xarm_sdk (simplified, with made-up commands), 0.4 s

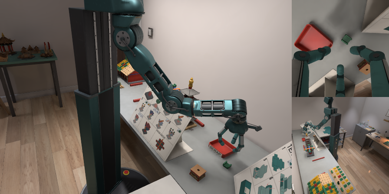R 563 193 123, -1 0 -100, -22 -98 0, 51, tips 0 -34 153, 29 17 153, -29 17 152. Base. Camera 590 -654 729, -47 76 -45, 83 55 5
arm.set_servo_cartesian([562.6, 193.3, 123.0, 179.8, 0.4, -12.5])
arm.set_gripper_position(294)
arm.move_thumb(0.0, -33.9, 152.8)
arm.move_index(29.3, 16.9, 153.1)
arm.move_middle(-29.4, 17.0, 152.5)
base.move(0.0, 0.0, 0.0)

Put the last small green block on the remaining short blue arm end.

arm.set_servo_cartesian([577.5, 172.7, 60.2, 179.9, -0.1, -18.0])
arm.set_gripper_position(296)
arm.move_thumb(0.0, -34.0, 152.8)
arm.move_index(28.9, 17.3, 153.1)
arm.move_middle(-29.4, 17.1, 152.4)
base.move(-0.1, 0.0, 0.0)
